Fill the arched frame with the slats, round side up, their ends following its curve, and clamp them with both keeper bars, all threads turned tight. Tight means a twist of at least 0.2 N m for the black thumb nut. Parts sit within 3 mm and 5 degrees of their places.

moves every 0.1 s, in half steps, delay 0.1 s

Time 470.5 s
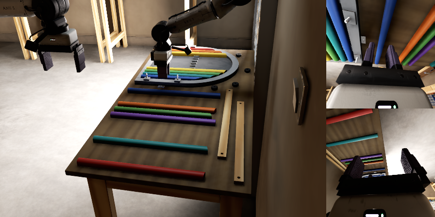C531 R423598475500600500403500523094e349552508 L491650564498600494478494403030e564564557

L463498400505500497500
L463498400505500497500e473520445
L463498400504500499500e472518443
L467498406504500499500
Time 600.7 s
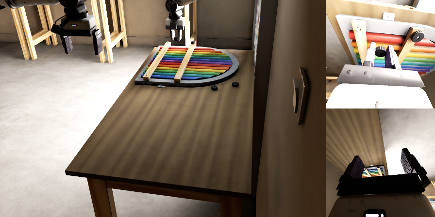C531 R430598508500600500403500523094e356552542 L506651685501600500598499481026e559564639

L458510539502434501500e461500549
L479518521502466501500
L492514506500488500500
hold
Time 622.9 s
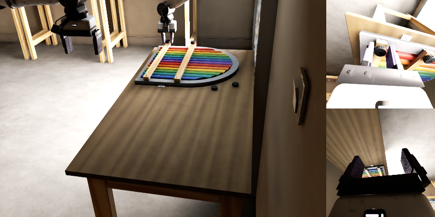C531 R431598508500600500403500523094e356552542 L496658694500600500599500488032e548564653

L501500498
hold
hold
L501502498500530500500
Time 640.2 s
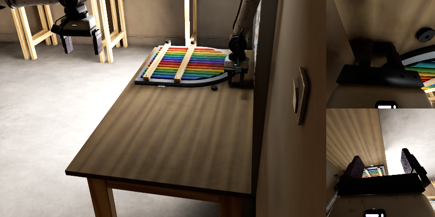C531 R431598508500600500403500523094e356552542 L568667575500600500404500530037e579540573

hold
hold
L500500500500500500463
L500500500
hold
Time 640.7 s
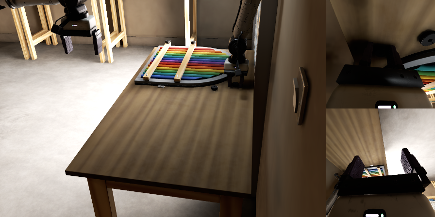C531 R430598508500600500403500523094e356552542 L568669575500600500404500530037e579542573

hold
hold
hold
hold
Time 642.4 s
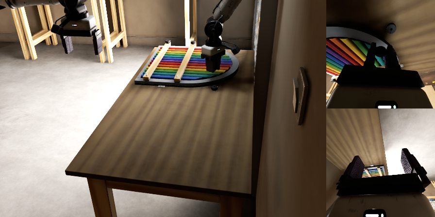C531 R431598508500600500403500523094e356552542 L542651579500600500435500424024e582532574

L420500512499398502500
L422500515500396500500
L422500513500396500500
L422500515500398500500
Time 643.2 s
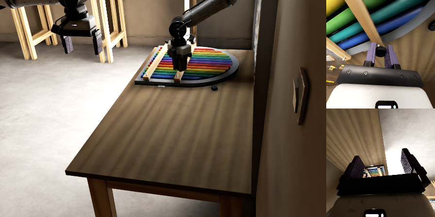C531 R430598508500600500403500523094e356552542 L507651585500600500575500434024e574555578

L422500513500396500500e464568535
L420500512500396500500e458570547
L422500515500398500500e452568558
L422500515500398500500e447566567
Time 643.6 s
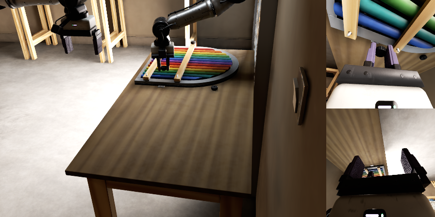C531 R431598508500600500403500523094e356552542 L490651588500600500600500507024e566571587

L426500514500400500500e443562572
L433502512500408500500e443554572
L453510508498438499500e454536551
L475518505498470499500
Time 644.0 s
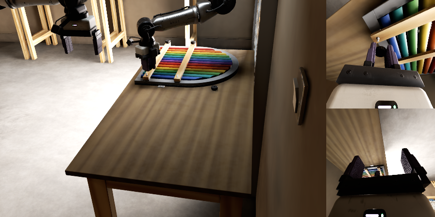C531 R430598508500600500403500523094e356552542 L474652591500600500571500570024e554584602

L492514499
hold
L500500500
L500500500500500500500
hold
L499502502
L499504502
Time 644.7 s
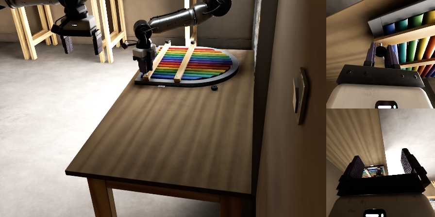C531 R430598508500600500403500523094e356552542 L472654591500600500565500576024e550587605

L499504502
L500506500
L500508500
L500508500
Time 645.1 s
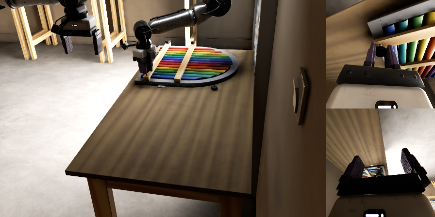C531 R431598508500600500403500523094e356552542 L472655591500600500565500576024e550587606

L500508500
L500508500
L500508500
L500506500500506500500
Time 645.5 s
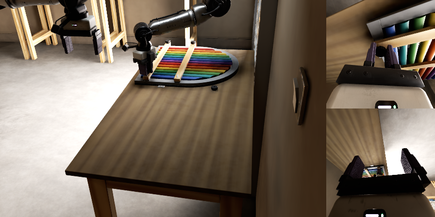C531 R430598508500600500403500523094e356552542 L472657591500600500565500576024e549587606

L500504500500546500500
L499502502500588500500e507498437
L499502502500606500500
L501502503500610500500
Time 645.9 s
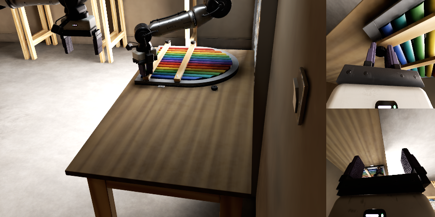C531 R431598508500600500403500523094e356552542 L472658591500600499587500550024e550587599

L502502501500610500500e499496430
L502502501500610500500
L502502501500610500500
L502502501501610498500e487492435
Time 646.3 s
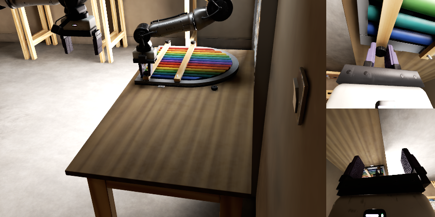C531 R430598508500600500403500523094e356552542 L472658591500600499595500469024e550586584

L502502501501612498500
L502502501500610500500
L502502501500610500500e480494437
L502502501501610498500
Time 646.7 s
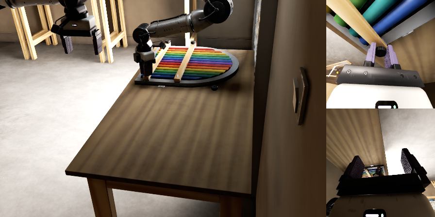C531 R430598508500600500403500523094e356552542 L472658591499600500541500409024e547584571

L502502501501608498500
L503502499500610500500e467488439
L503502499500610500500
L501502498500608500500
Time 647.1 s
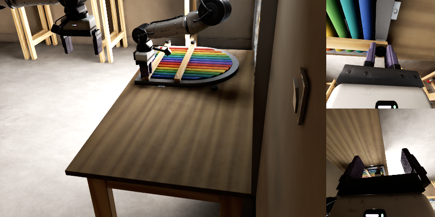C531 R430598508500600500403500523094e356552542 L472658591499600500459500409024e541583557

L501502498500610500500e450488438
L501502498498610499500e458490453
L501502498498610499500e483496482
L501502498500608500500e498502499
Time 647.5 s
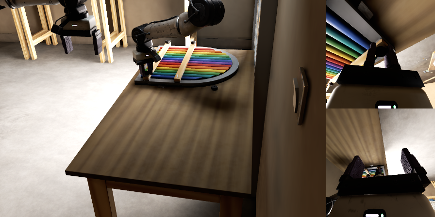C531 R430598508500600500403500523094e356552542 L472658591500600500405500469024e533580545

L501502498500608500500e498502499
L500502500498610499500e501502504
L500500500500610500500e501500503
L500496500500610500500e499500497
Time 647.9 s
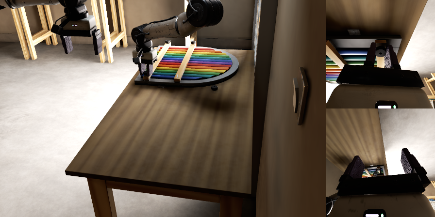C531 R430598508500600500403500523094e356552542 L472658591500600500413500550024e532580545

L500494500500610500500e500500500
L500492500500602500500e503498503
L500492500500562500500e505498504
L500492500500522500500
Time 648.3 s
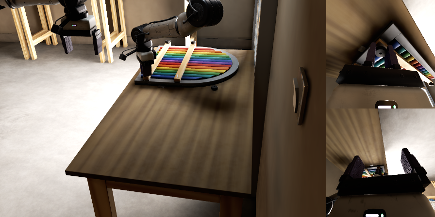C531 R430598508500600500403500523094e356552542 L472658591500600500476500597024e532580545

hold
hold
L500500500
hold
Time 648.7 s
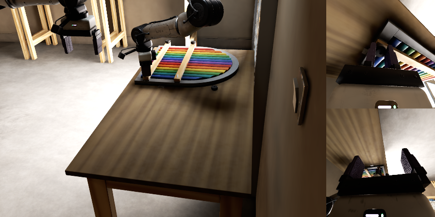C531 R430598508500600500403500523094e356552542 L472658591500600500486500599024e532580545

hold
hold
L500500500500500500510
L500500500500500500508
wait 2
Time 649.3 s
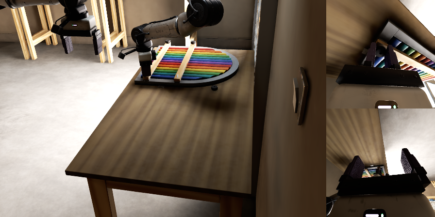C531 R431598508500600500403500523094e356552542 L472658591500600500486500599028e532580545

hold
hold
L500498500500482500500
L500496500500440500500
L502494501500406500500
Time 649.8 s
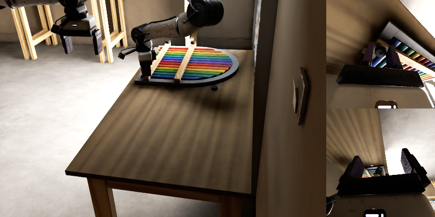C531 R430598508500600500403500523094e356552542 L472658591500600500481500598032e533580546

L502498501500392500500
L501500498500390500500
L500502500500392500500
L502502501498392499500
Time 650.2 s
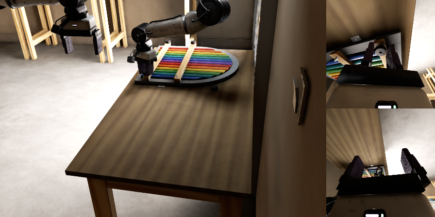C531 R430598508500600500403500523094e356552542 L472657591500600501417500556032e542583558

L502502501498390499500
L500502500497390501500
L500502500499392502500
L499502502500392500500
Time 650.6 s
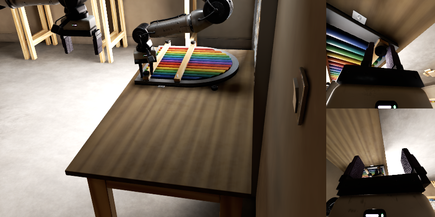C531 R431598508500600500403500523094e356552542 L472657591500600500403500477032e548585572

L500502500500390500500
L497500501500390500500
L500500500500392500500
L500500500498392499500
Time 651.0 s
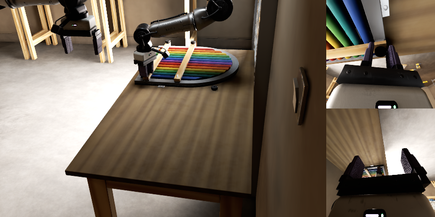C531 R431598508500600500403500523094e356552542 L472658591500600500452500412032e550586586

L500500500498390499500
L499500502500390500500
L500500500500392500500e491504567
L500500500500392500500
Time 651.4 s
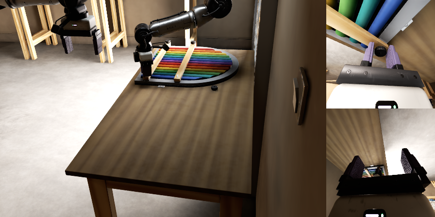C531 R430598508500600500403500523094e356552542 L472658591500600500533500406032e550587602

L498500499500392500500
L499500502500390500500
L500500500498390499500
L500500500498392499500
